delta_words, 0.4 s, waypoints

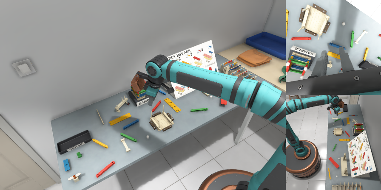R -13 650 660, -18 98 7, -36 0 -93, 28. Base. Camera 902, -6 67 74, 100 9 0

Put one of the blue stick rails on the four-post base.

R left 57 down 89 away 35 tipaway 2 ccw 26 tipleft 17 B500500500
